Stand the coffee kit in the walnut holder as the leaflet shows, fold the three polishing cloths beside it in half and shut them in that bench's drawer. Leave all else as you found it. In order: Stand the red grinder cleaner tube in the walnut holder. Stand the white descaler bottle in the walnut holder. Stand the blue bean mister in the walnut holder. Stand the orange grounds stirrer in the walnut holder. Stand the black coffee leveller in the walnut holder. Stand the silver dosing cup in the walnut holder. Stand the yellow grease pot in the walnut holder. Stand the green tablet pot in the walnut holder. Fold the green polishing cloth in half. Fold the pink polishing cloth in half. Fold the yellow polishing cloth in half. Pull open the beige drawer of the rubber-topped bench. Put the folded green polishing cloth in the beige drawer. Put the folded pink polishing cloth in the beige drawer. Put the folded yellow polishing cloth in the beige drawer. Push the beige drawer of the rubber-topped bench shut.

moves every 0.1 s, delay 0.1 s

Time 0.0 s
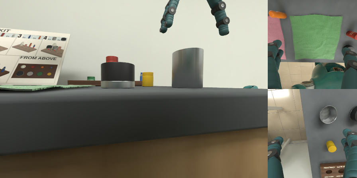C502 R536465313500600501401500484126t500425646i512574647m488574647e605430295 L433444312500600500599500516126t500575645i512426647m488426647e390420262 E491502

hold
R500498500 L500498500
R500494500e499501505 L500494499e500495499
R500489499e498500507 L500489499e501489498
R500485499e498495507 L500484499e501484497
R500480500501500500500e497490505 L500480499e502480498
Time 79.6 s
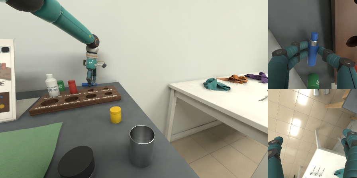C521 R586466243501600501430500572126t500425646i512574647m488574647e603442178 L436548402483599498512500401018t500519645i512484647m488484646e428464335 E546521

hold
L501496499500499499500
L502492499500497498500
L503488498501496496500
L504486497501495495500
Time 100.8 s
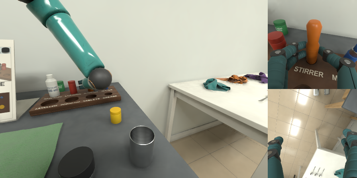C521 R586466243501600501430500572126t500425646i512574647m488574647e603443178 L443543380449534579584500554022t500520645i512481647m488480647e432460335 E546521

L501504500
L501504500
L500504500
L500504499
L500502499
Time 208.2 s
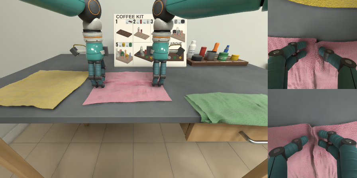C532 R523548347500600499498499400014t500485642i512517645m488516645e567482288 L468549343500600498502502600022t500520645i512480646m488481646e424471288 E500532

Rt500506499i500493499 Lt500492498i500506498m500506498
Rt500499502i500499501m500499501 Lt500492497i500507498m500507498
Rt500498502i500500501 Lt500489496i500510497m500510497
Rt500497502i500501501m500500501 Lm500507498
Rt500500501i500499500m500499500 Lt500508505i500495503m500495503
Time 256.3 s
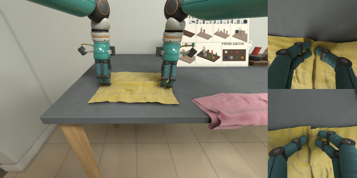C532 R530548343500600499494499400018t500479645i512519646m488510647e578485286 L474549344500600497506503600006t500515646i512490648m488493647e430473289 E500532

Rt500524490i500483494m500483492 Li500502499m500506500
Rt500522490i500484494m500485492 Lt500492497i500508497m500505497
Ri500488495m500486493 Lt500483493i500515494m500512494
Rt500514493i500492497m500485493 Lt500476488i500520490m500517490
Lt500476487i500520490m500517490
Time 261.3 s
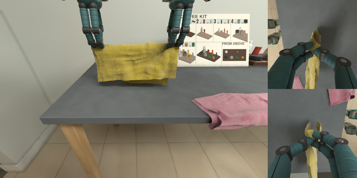C532 R530512339500600500501500400000t500494643i512505644m488502646e582468286 L474513336500600500499500600000t500512645i512496646m488497646e419452285 E500532

hold
hold
hold
R500504497501500500500 L499504497502500500500
R500509494503500500500e510502497 L499509494503500500500
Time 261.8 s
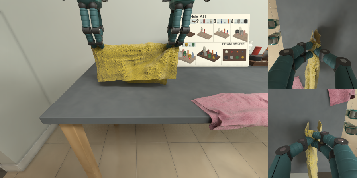C532 R530512339500600500501500400000t500494643i512505644m488502646e582468286 L474513336500600500499500600000t500512645i512496646m488497646e419452285 E500532

R500513491504500500500 L499513491504500500500
R501515488505500500500 L500515489506500500500
R501519486507500500500 L500518487507500500500
R500520484508500500500 L499519485508500500500
R500519482508500500500 L499519484508500500500
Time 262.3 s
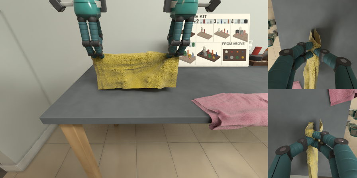C532 R530519334500600509501509400000t500494643i512505644m488502646e589472284 L474520331500600509499491600000t500512645i512496646m488497646e413454283 E500532

R500518482508500500500 L499518483508500500500
R500517482508500500500 L499516483509500501500
R500516482509500500500 L499516482509500501500
R500515482509500500500 L499515483509500500500
R500516483509500500500 L499515483509500500500
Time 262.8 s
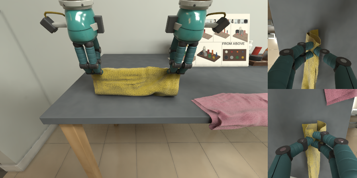C532 R530528326500597523501523403000t500494643i512505644m488502646e598478279 L473529323499597524500476597000t500511645i512496646m488497646e406456281 E500532

R500515483508500500500 L499515483509500500500e495504498
R501515483508500500500i500488494 L500515483509500500500
R500514483509500500500 L500514483508500500500
R500515483509500500500 L499514483508500500500
R500514483508500500500 L499514484508500500500
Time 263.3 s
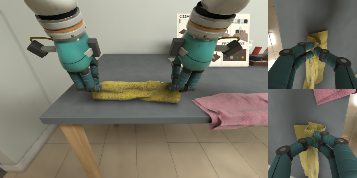C532 R530536316500591541501541409000t500494643i512505644m488502646e603483275 L473537313500591541500459591000t500511644i512496646m488497646e403460280 E500532

R500512483507500500500 L499513484508500500500
R500511483507500501500 L500512484507500500500
R500511484507500501500 L500511484506500500500
R500510484506501500500 L499510484506500501500e505512502
R500509484506501500500 L499510485507500501500e506512502
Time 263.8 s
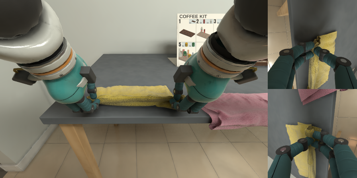C532 R530543308499584554501554416000t500494643i512505644m488502646e605490272 L473544305500585553499447585000t500511644i512497646m488497646e403468280 E500532

R500510485506500500500m500481490 L500510485507500500500e506515502
R500510486505500500500 L499509485505499500500
R500507487504500500500 L499507487504500500500
R500504489503500500500 L499505490503500500500
R500504492503500499500 L500504492502500500500
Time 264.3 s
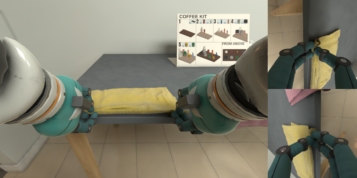C532 R529547300499578562500562422000t500494643i512505644m488502646e605497269 L473548297500578562499438578000t500511644i512496646m488497646e406475281 E500532

R500503493 L500503493502500500500
R500502496501500500500 L499502495
hold
hold
hold
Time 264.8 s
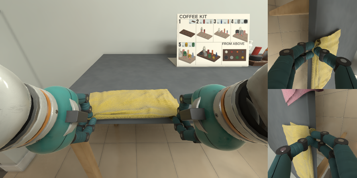C532 R529549297499576565501565424000t500494643i512505644m488502646e604499268 L472550294500577564499436577000t500511644i512496646m488497646e407478281 E500532

Rt500514492i500491496m500485492 Lt500481490i500514492m500514492
Rt500502498i500501500m500499497 Lt500492496i500501497m500501497
Rt500488502i500512502m500515500 Lt500506500i500487500m500486500
Rt500483503i500516502m500518500 Lt500512501i500482501m500482501
Rt500482503i500515502m500519501 Lt500514502i500483501m500482501
Rt500491501i500508501m500511501 Lt500508501i500491501m500490501
Rt500497500m500504500 Lm500496500
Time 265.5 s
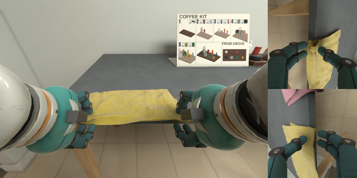C532 R529549297499576564501564424026t500477645i512521646m488520646e604499268 L472550294500577564499436577026t500522645i512479646m488479646e407478281 E500532

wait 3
Rt500491500i500509500m500509500
R499501500t500483500i500517500m500518500
R499501501t500481500i500519500m500520500
R499501501
R499500501t500494500m500507500
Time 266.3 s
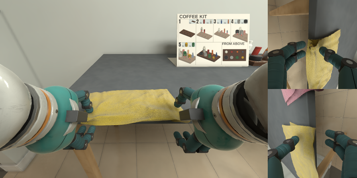C532 R529549297499576564501564424062t500459645i512539647m488539647e604500268 L472550294500577564499436577029t500524645i512478647m488478646e407478281 E500532

R499501501
R498502503
R498502505
R497502507
R497503509
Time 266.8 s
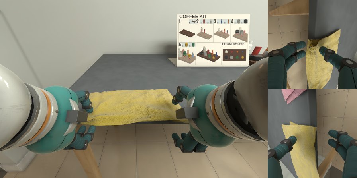C532 R528550299499576565501565424070t500456645i512543647m488543647e603500269 L472550294500577564499436577029t500524645i512478647m488478646e407478281 E500532

R497504510
R497504510
R497505508
R497506506
R499507504
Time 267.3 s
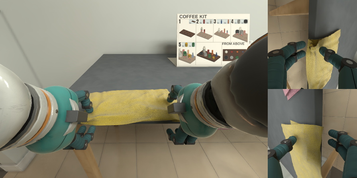C532 R527552304499576564501564424070t500456645i512543647m488543647e602500270 L472550294500577564499436577029t500524645i512478647m488478646e407478281 E500532

R500507501
R500506500
R500505500
R500503500
hold
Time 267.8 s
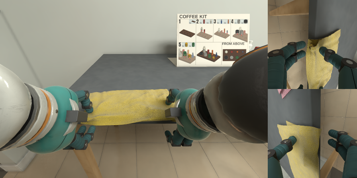C532 R526555305499576565501565424070t500456645i512543647m488543647e601501269 L472550294500577564499436577029t500524645i512478647m488478646e407478281 E500532

hold
R500501498
R501501496
R501500495
R501500496
R501500496
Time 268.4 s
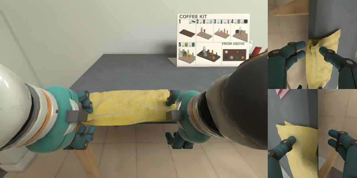C532 R526556303499576565501565424071t500455645i512543647m488543647e601502269 L472550294500577564499436577029t500524645i512478647m488478646e407478281 E500532

R501500496
R501500496t500502500
R501500496
R500500496
R500500495
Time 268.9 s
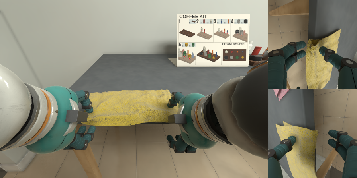C532 R527556301499576565501565424070t500455645i512543647m488543647e602502268 L472550294500577564499436577029t500524645i512478647m488478646e407478281 E500532

R501500495
R501501496
hold
R500500499
Rt500502500
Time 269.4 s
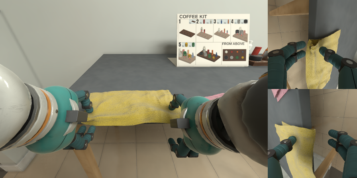C532 R527556299499576565501565424070t500455645i512543647m488543647e602503268 L472550294500577564499436577029t500524645i512478647m488478646e407478281 E500532

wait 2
R500501499
R500502498
R500502497
R501501496
R501501495t500504500
R501501495
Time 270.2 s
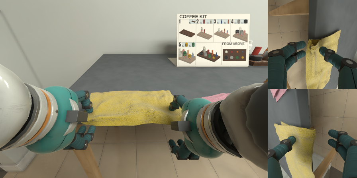C532 R527556298499576565501565424071t500454645i512543647m488543647e602503268 L472550294500577564499436577029t500524645i512478647m488478646e407478281 E500532

R501501495
R501501495t500505500
R501501495
R501501495
R500501495
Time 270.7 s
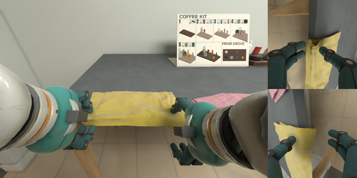C532 R528556296499576565501565424071t500454645i512543647m488543647e602504267 L472550294500577564499436577029t500524645i512478647m488478646e407478281 E500532

R500501495t500506500
R501501495
R501501496
Rt500506500
hold
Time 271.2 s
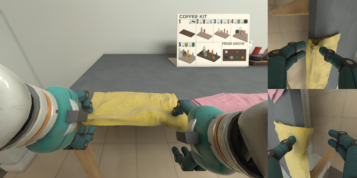C532 R528556293499576565501565424071t500455646i512543647m488543647e602505267 L472550294500577564499436577029t500524645i512478647m488478646e407478281 E500532

hold
R500498499
R500495498t500506500
R500492498499500500500
R500490497498500500500t500502500
R500491496496500500500t500497500
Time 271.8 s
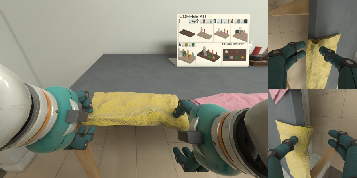C532 R528554292499577564501564423065t500460646i512543647m488543647e602504267 L472550294500577564499436577029t500524645i512478647m488478646e407478281 E500532

R500493494496500500500t500496500
R500495494497500500500t500496500
R500496496497500500500
R500497498
hold
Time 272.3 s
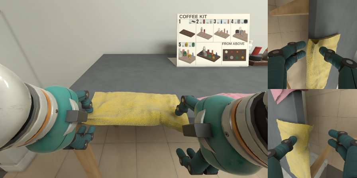C532 R528550290499581559501559419069t500457646i512543647m488543647e602502268 L472549295500577564499436577029t500524645i512478647m488478646e407478281 E500532

hold
L500500498499500500500
L500499495497500500500
L500498493496500500500
L500497492496500500500
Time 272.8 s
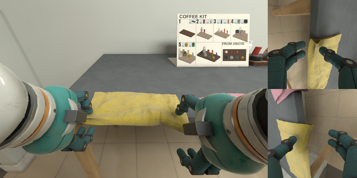C532 R528550290499581559501559419069t500456646i512543647m488543647e602502268 L472549293500578562499438578029t500524645i512478647m488478646e406478281 E500532

L500496493496500500500
L500494495496500500500
L500491497495500500500
L500490498495500500500e499486501
L500491499496500500500e500487501
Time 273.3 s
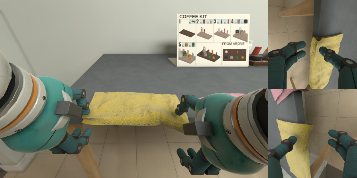C532 R528550290499581559501559419069t500456646i512543647m488543647e602502268 L472546290500583556499444583029t500524645i512478647m488477646e405475281 E500532

L500494499e499492500
L500496499499500500500
hold
hold
hold
B499500500
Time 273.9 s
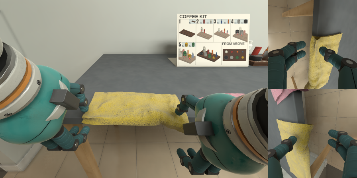C532 R528550290499581559501559419069t500456646i512543647m488543647e602502268 L472543290500585553499447585029t500524645i512478647m488477646e405471281 E500532

B491500500
B476500500
B460500500
B451500500
B451500500
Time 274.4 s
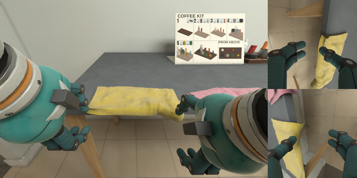C532 R528550289499581559501559419069t500456646i512543647m488543647e602502271 L472544289500585553499447585029t500524645i512478647m488477646e405471283 E500532

B459500500
B474500500
hold
B500499500
B502496500
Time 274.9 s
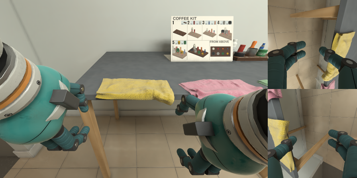C531 R528550290499581559501559419069t500456646i512543647m488543647e602502269 L472543290500585553499447585029t500524645i512478647m488477646e405471281 E500532

B500494500
B498492500
L501499499 B497490500
B497487500
B496485500
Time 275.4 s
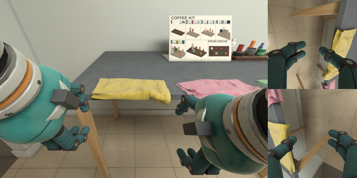C532 R528550290499581559501559419069t500456646i512543647m488543647e602502269 L472543290500585553499447585029t500524645i512478647m488477646e404471281 E500532

B496483500
B495482500
B495480500
B495478500
B495476500
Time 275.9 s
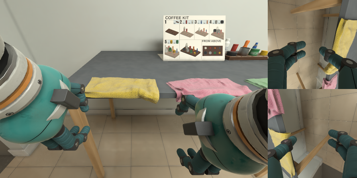C532 R528550290499581559501559419069t500456646i512543647m488543647e601502269 L472543290500585553499447585029t500524645i512478647m488477646e404471281 E500532

B494474500
B493472500
B493470500
B493469499
B492468499
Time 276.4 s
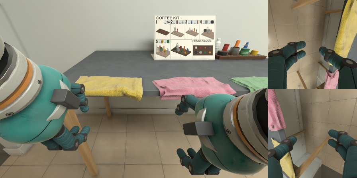C532 R528550290499581559501559419069t500456646i512543647m488543647e600502269 L472543290500585553499447585029t500524645i512478647m488477646e403471281 E500532

B492467500
B492465500
B492464500
B492463500
B491462500
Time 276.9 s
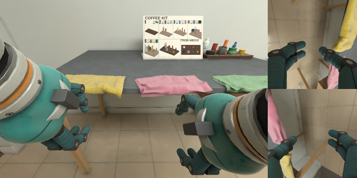C532 R528550290499581559501559419069t500456646i512543647m488543647e600502269 L472543290500585553499447585029t500524645i512478647m488477646e403471281 E500532

B491461500
B491461500
B491461500
B490460499
B490460499
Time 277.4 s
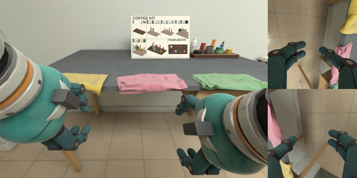C532 R528550290499581559501559419069t500456646i512543647m488543647e600502269 L472544290500585553499447585029t500524645i512478647m488477646e403471281 E500532

B491459500
B491459500
B491459500
B490459500
B490460500
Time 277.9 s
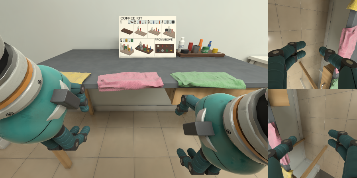C532 R528550290499581559501559419069t500456646i512543647m488543647e600502269 L472544290500585553499447585029t500524645i512478647m488477646e403471281 E500532

B491461500
B491461499
B491461499
B491462500
B492464500
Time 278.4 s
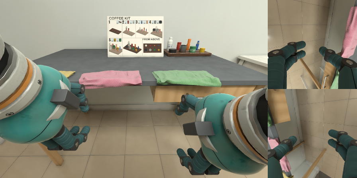C532 R528550290499581559501559419069t500456646i512543647m488543647e600502269 L472543290500585553499447585029t500524645i512478647m488477646e403471281 E500532

B492465500
B492466500
B492466500
B493468500
B493469500
